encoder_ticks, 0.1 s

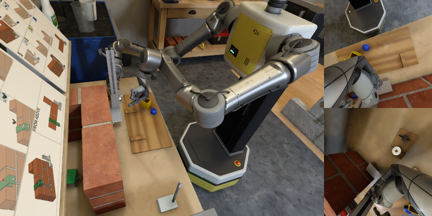R joints 37 17 -3 82 68 -87 105, 729 -105 137, 3 100 -1, 28 -2 -96, 6, tips 16 33 134, 18 63 136, 7 48 68, -11 47 60. L joints 68 23 -72 99 51 -94 -77, 667 6 126, 79 24 -56, 53 18 83, 0, tips 23 -48 87, 19 -51 134, 6 -47 81, -11 -43 71. Torso joints 666. Base. Camera 774 637 732, -28 -66 -70, -95 31 9
2469,2242,2018,2978,2822,1062,3246,6,16,33,134,18,63,136,7,48,68,-11,47,60,2816,2311,1230,3172,2632,977,1174,0,23,-48,87,19,-51,134,6,-47,81,-11,-43,71,666,0,0,2048

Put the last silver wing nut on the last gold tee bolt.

2469,2241,2017,2978,2821,1062,3246,7,16,32,134,17,64,136,7,48,68,-11,46,60,2816,2311,1228,3173,2630,977,1175,0,23,-47,87,19,-52,134,6,-47,81,-11,-43,71,666,0,0,2048
